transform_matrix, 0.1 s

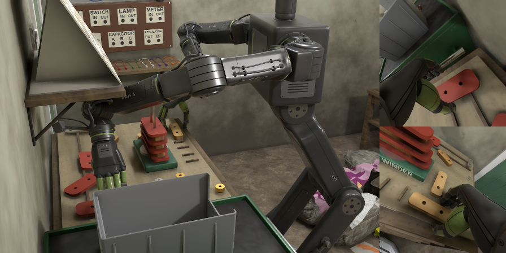R 367 -108 31, -1 14 -99, 100 9 1, 54, tips 15 12 124, 21 81 125, 4 81 125, -13 82 122, -27 84 109. L 592 363 54, -1 1 -100, 18 -98 -1, 78, tips 15 0 124, 21 -93 125, 4 -93 125, -12 -94 121, -27 -94 107. Base. Camera 493 1281 630, -12 -91 -40, -99 13 -1
right matrix: -0.092 0.996 -0.007 0.367 0.986 0.092 0.136 -0.108 0.136 0.006 -0.991 0.031; gripper: 0.054; thumb: 0.015 0.012 0.124; index: 0.021 0.081 0.125; middle: 0.004 0.081 0.125; ring: -0.013 0.082 0.122; little: -0.027 0.084 0.109
left matrix: 0.984 0.180 -0.006 0.592 0.180 -0.984 0.005 0.363 -0.005 -0.006 -1.000 0.054; gripper: 0.078; thumb: 0.015 0.000 0.124; index: 0.021 -0.093 0.125; middle: 0.004 -0.093 0.125; ring: -0.012 -0.094 0.121; little: -0.027 -0.094 0.107
base: 0.000 0.000 0.000

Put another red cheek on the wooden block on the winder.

right matrix: -0.093 0.996 -0.007 0.367 0.986 0.093 0.136 -0.108 0.136 0.006 -0.991 0.031; gripper: 0.047; thumb: 0.015 0.018 0.124; index: 0.021 0.075 0.125; middle: 0.004 0.075 0.125; ring: -0.013 0.076 0.122; little: -0.027 0.077 0.109
left gripper: 0.079; index: 0.020 -0.093 0.125; little: -0.027 -0.095 0.107
